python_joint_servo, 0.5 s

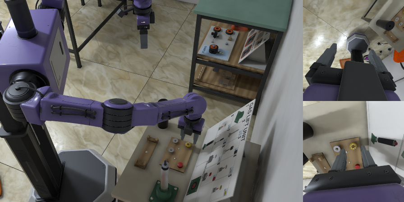R joints 90 18 59 57 87 76 -50, 619 -156 68, 0 0 -100, 90 -44 0, 43. L joints 162 18 26 110 -6 -75 55, 449 163 351, 0 0 -100, 0 -100 0, 94. Torso joints 750. Base. Camera 429 -909 1106, 3 68 -73, 100 -6 -1
right.servo_j([1.577, 0.309, 1.029, 1.001, 1.516, 1.329, -0.874])
right.gripper.move(0.043)
left.servo_j([2.828, 0.318, 0.453, 1.912, -0.097, -1.314, 0.954])
left.gripper.move(0.094)
torso.move(0.750)
base.move(0.000, 0.000, 0.000)

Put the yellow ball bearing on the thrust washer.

right.servo_j([1.498, 0.274, 1.032, 0.924, 1.517, 1.282, -0.881])
